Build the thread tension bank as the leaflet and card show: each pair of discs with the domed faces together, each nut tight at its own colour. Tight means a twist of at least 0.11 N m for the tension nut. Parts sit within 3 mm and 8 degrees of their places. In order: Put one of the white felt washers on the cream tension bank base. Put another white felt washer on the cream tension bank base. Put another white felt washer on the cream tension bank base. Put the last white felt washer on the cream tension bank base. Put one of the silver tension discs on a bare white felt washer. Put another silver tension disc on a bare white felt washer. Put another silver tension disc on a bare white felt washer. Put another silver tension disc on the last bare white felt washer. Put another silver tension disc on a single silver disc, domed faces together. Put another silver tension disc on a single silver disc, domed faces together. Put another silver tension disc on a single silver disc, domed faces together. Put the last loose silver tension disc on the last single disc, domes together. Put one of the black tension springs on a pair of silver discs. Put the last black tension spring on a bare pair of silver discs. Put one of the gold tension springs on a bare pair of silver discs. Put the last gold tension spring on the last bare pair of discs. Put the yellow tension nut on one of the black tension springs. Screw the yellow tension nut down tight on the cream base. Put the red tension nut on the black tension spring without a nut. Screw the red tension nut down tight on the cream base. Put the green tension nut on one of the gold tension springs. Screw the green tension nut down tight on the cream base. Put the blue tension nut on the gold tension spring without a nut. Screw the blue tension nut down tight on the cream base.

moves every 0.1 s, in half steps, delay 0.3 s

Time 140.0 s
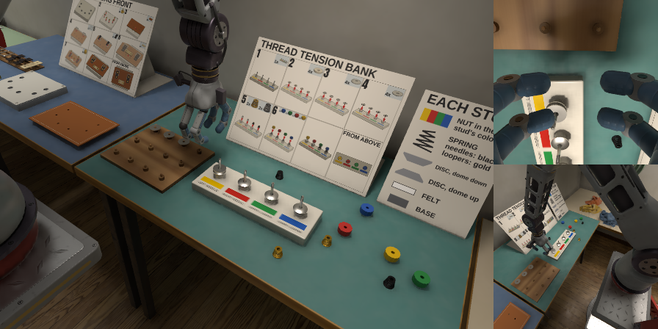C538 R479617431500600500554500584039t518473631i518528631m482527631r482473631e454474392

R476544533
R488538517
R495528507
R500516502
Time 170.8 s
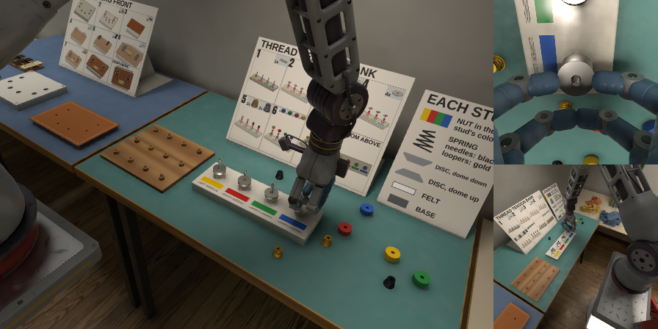C538 R540628379500600500554500584025t518480631i518521631m482506631r482494630e496485359

Rt500499500i500500499m500501500r500499500
Ri500501500
Rt500498500m500501500r500499500
Ri500502500m500501499
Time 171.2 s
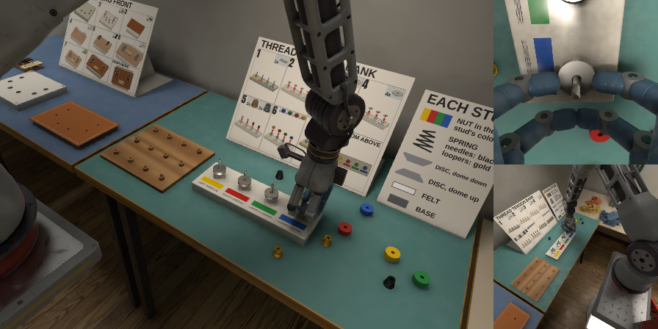C538 R540631379500600500554500584025t518480631i518521631m482507631r482493631e497487360

Rt500497500i500505500m500508500r500492500
Rt500495500i500507500m500514500r500486500
Rt500493500i500509501m500517500r500483500
Rt500493501i500508502m500514500r500486500
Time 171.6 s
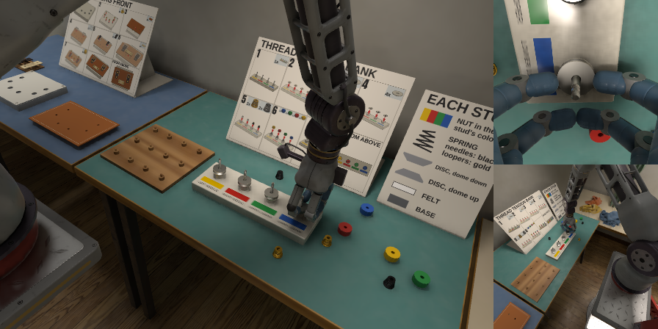C538 R540631379500600500554500584028t518479631i518523631m482508630r482492631e497487360

Rt500497501i500505500m500508500
Rt500501500i500501499
Rt500502499i500499498
Ri500498499
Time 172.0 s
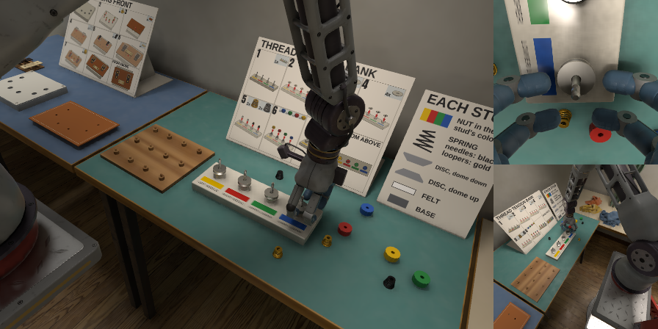C538 R540631379500600500554500584045t518471631i518532633m482525631r482475631e497487360

Ri500497500
Ri500497500
Ri500497500
hold
hold
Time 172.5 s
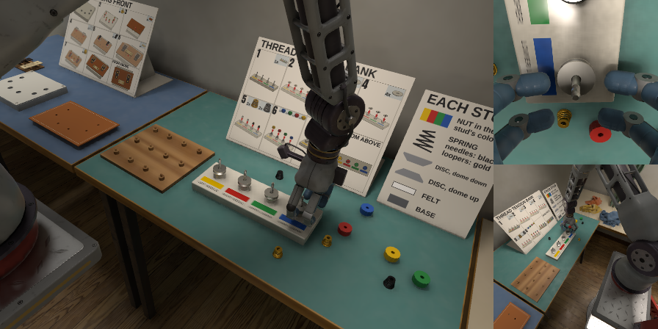C538 R540631379500600500554500584042t518472630i518530631m482527631r482472631e497487360

R500486500
R500472502
R497454506
R496446516500502500500t500501500i500498500m500498500r500502500
R493450540500510500500t500504500i500495500m500495500r500505500
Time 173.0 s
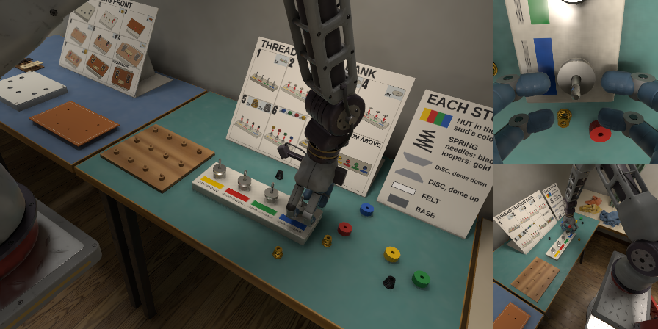C538 R540629379500600500554500584040t518472630i518528631m482527631r482472631e496485359

R488464567500522500500t500504500i500495500
R484478583500536500500t500502500i500499500m500499500r500501500
R480490584500548500500t500501499i500497498m500497498r500503498
R478504586500562500500t500499500i500499500m500499500r500501500
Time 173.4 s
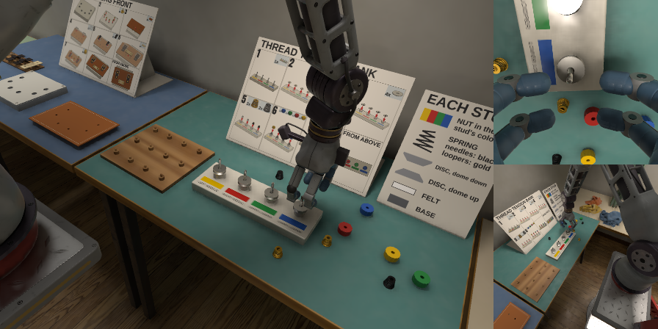C538 R539619388500600500560500580033t518475631i518524631m482524631r482476631e490479362

R476514584500572500500m500500501r500500501
R477530576500576500500t500501500i500497500m500497500r500503500
R478544566500574500500t500502500i500499500m500501500r500501500
R483552546500566500500m500501500
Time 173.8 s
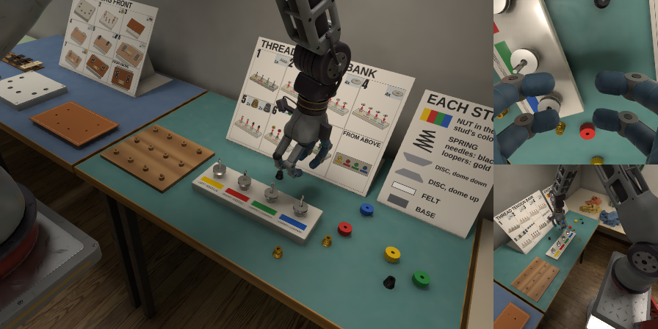C538 R534619406500600500588500547032t518475630i518523631m482522630r482477630e486482372

R487552527500556500500i500501500m500501500r500499500
R493542511500542500500
R495530505502530500500
R498514502502516498500
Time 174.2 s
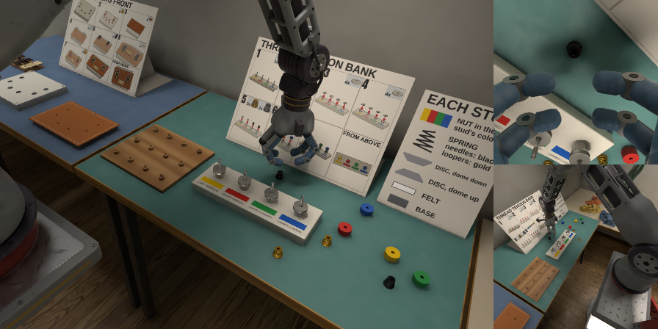C538 R530627415500600499600500506029t518477630i518522630m482522630r482479630e486490380

R498506498500506500500
hold
R500500500500500500500
hold
